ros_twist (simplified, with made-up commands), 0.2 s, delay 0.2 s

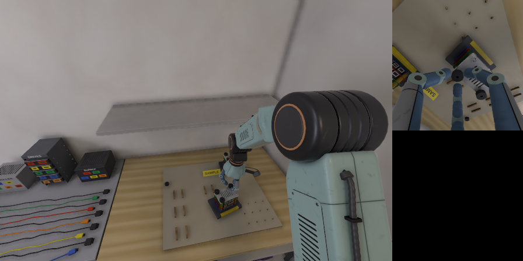R 472 -41 122, 1 0 -100, -48 88 0, 28, tips 0 -22 146, 19 11 146, -19 11 147. Base. Camera 56 195 734, 81 -14 -56, -17 -99 0

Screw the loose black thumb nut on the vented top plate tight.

twist: {linear: {x: 0.001, y: -0.001, z: -0.008}, angular: {x: 0.00, y: 0.00, z: 1.15}}
gripper: {position: 0.028}
thumb: {thumb_x: 0.000, thumb_y: 0.000, thumb_z: 0.000}
index: {index_x: 0.000, index_y: 0.000, index_z: 0.000}
middle: {middle_x: 0.000, middle_y: 0.000, middle_z: 0.000}
cmd_vel: {linear: {x: 0.000, y: 0.000}, angular: {z: 0.00}}
